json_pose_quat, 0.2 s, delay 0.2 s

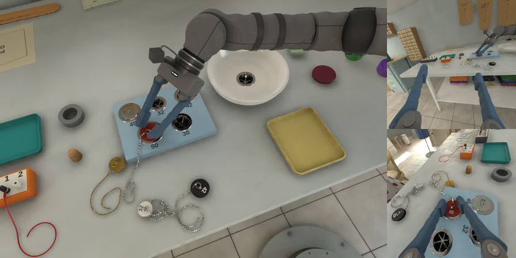R 683 -158 45, 39 71 -59, 87 -49 0, 28. L 489 322 147, 77 -64 -7, -61 -70 -35, 124. Camera 472 110 572, 18 -47 -86, -96 -28 -4
{"right": {"position": [0.683, -0.158, 0.045], "rotation": [0.230, -0.769, -0.450, -0.391], "gripper": 0.028}, "left": {"position": [0.489, 0.322, 0.147], "rotation": [0.111, 0.633, -0.368, 0.673], "gripper": 0.124}}

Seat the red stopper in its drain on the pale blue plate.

{"right": {"position": [0.683, -0.158, 0.037]}}
